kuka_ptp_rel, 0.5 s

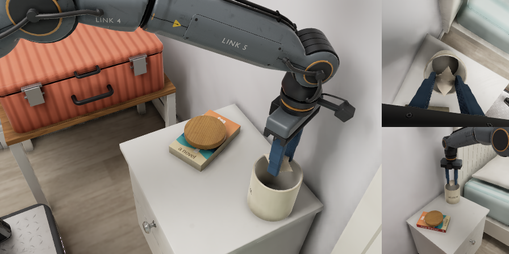R joints 21 57 56 0 67 48, 817 -282 156, -1 0 -100, -93 -36 1, 44. Torso joints 444. Camera 401 -666 801, 32 63 -71, 89 -45 0

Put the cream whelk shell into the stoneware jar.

PTP_REL {A1 0.03, A2 1.75, A3 1.05, A4 0.00, A5 -2.80, A6 -0.04}
GRIP(34.0)
